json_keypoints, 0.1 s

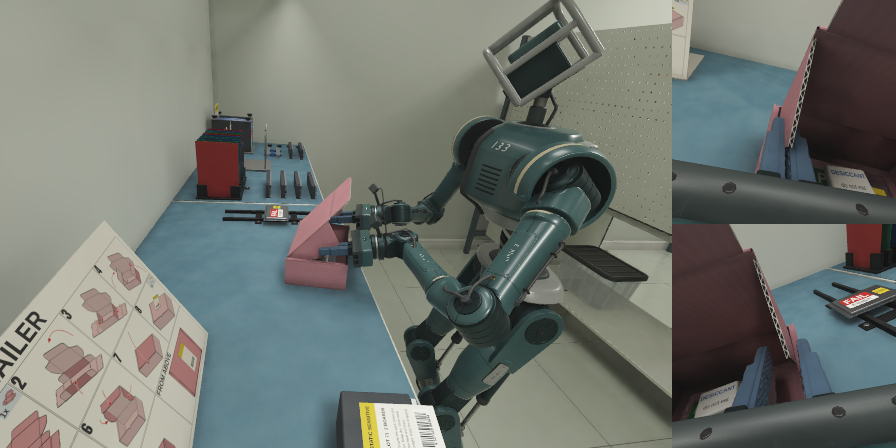R 494 -116 106, 98 -8 -19, -9 -99 -5, 27. L 513 100 106, 98 0 -18, 1 -100 4, 2. Base. Camera 510 883 532, -2 -91 -41, -100 -1 9
{"right": {"points": [376.7, -106.9, 128.4, 496.2, -93.0, 106.8, 492.0, -139.7, 104.3]}, "left": {"points": [394.5, 99.8, 127.1, 512.7, 88.6, 106.4, 512.6, 110.6, 105.5]}, "base": [0.0, 0.0, 0.000]}

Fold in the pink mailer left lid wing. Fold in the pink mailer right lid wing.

{"right": {"points": [338.7, -129.9, 136.8, 457.0, -96.7, 110.8, 454.3, -170.2, 109.2]}, "left": {"points": [394.7, 100.1, 126.4, 512.8, 90.1, 105.1, 512.7, 110.1, 104.3]}, "base": [0.1, 0.0, 0.000]}
